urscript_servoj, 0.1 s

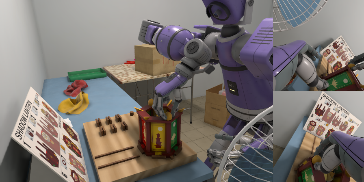R joints 132 0 -99 104 -111 93 -64, 444 116 192, 0 0 -100, 98 -20 0, 15, tips 11 31 123, 24 60 125, 6 62 125, -10 43 56. L joints -22 13 25 134 100 -28 18, 340 230 113, 56 -82 -7, -81 -57 11, 70, tips 15 -4 124, 21 -89 126, 4 -89 125, -12 -90 122. Torso joints 423. Base. Camera 751 644 486, -33 -89 -32, -93 37 -5
servoj([2.3060, -0.0086, -1.7356, 1.8122, -1.9287, 1.6223, -1.1194]) # right
rq_move(214) # right
set_thumb([0.011, 0.031, 0.123]) # right
set_index([0.024, 0.060, 0.125]) # right
set_middle([0.006, 0.062, 0.125]) # right
set_ring([-0.010, 0.043, 0.056]) # right
servoj([-0.3764, 0.2289, 0.4441, 2.3410, 1.7460, -0.4835, 0.3156]) # left
rq_move(69) # left
set_thumb([0.015, -0.004, 0.124]) # left
set_index([0.021, -0.089, 0.126]) # left
set_middle([0.004, -0.089, 0.125]) # left
set_ring([-0.012, -0.090, 0.122]) # left
set_torso([0.423])
set_base([0.000, 0.000, 0.0000])

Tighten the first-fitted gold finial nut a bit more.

servoj([2.3063, 0.0049, -1.7360, 1.8268, -1.9407, 1.6002, -1.1518]) # right
rq_move(253) # right
set_thumb([0.022, 0.058, 0.111]) # right
set_index([0.021, 0.048, 0.120]) # right
set_middle([0.006, 0.047, 0.118]) # right
rq_move(70) # left
set_thumb([0.015, -0.005, 0.124]) # left
